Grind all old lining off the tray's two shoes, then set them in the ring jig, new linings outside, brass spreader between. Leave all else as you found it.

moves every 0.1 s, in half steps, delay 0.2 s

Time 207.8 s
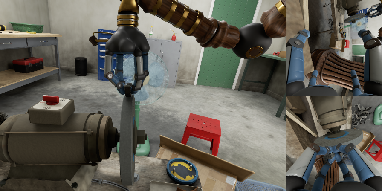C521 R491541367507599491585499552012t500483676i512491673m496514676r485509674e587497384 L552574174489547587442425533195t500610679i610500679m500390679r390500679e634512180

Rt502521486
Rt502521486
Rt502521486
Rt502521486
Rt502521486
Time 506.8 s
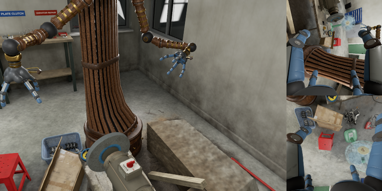C529 R331655518495600502473501404189t500396679i646500657m500605679r354500658e340584621 L561666682434547442505425434195t500610679i610500679m500390679r390500679e510623757

R498496502502432496500
R500498504502430496500e494492500
R498498504502430496500e502504500
R500498504502430496500e500500500
R500496502500430498500e504504500
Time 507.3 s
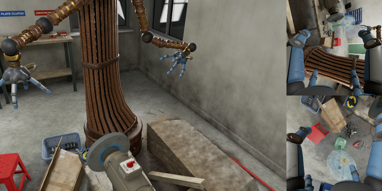C529 R331655518497600502532502405189t500396679i646500657m500605679r354500658e336579621 L561666682434547442505425434195t500610679i610500679m500390679r390500679e510623757

R500498502500430498500
R500500502500430498500e502502498
R498498502500430498500e504506500
R500500504500432498500
R498496502500432498500e496496498
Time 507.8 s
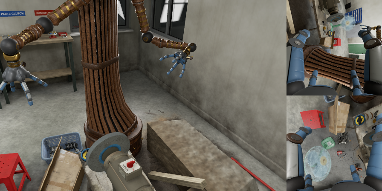C529 R331655518499600501588501452189t500396679i646500657m500605679r354500658e336580622 L561666682434547442505425434195t500610679i610500679m500390679r390500679e510623757

R498496502500430498500e504504498
R500498502500430498500e500500498
R500498504500430498500e502504500
R500500504500436498500
R500498502498460500500e500498500
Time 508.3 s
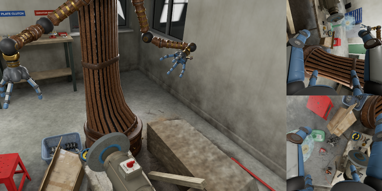C529 R331655518500600501599499517189t500396679i646500657m500605679r354500658e336579622 L561666682434547442505425434195t500610679i610500679m500390679r390500679e510623757

R498496502
hold
hold
R554484491496518500500
R607468480490534501500
